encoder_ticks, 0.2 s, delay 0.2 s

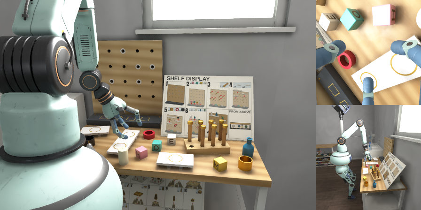R joints -9 40 131 -98 31 4, 386 -63 106, 20 -47 -86, -14 85 -50, 71, tips 0 -44 147, 37 22 147, -38 22 146. Torso joints 301. Base. Camera -424 -311 502, 93 15 -33, 15 -99 -2
1951,2498,3533,930,2398,2096,71,0,-44,147,37,22,147,-38,22,146,301,0,0,2048

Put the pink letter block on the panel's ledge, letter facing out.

2036,2518,3599,659,2392,1959,71,0,-44,147,37,22,146,-38,21,146,301,0,0,2048
